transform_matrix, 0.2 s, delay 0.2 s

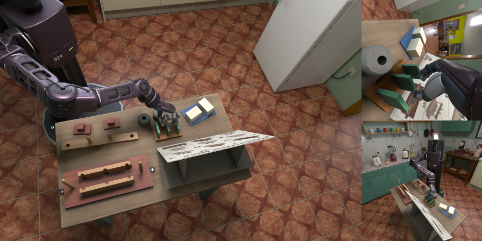R 614 72 88, 47 -35 -81, 60 80 0, 32, tips 13 17 105, 20 61 106, 5 62 106, -8 34 55, -18 33 50. Base. Camera 850 -314 986, -20 42 -88, 79 60 11
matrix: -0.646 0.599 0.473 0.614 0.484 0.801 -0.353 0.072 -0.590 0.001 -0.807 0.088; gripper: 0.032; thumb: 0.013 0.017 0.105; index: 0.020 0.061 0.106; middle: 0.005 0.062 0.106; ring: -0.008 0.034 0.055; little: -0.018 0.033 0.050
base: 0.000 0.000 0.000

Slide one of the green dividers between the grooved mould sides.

matrix: -0.646 0.600 0.472 0.614 0.485 0.800 -0.353 0.072 -0.589 0.001 -0.808 0.059; gripper: 0.014; thumb: 0.013 0.026 0.105; index: 0.020 0.053 0.105; middle: 0.005 0.053 0.105; little: -0.018 0.033 0.049
